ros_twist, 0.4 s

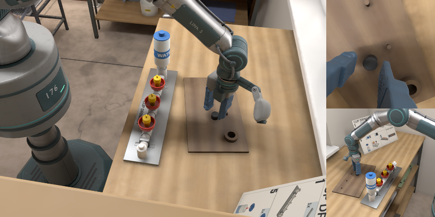R 728 105 43, 1 0 -100, 91 -42 1, 40. Base. Camera 763 -561 795, -22 62 -75, 94 33 0

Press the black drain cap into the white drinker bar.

twist: {linear: {x: -0.010, y: 0.004, z: -0.038}, angular: {x: 0.00, y: 0.00, z: 0.00}}
gripper: {position: 0.040}
cmd_vel: {linear: {x: 0.000, y: 0.000}, angular: {z: 0.000}}
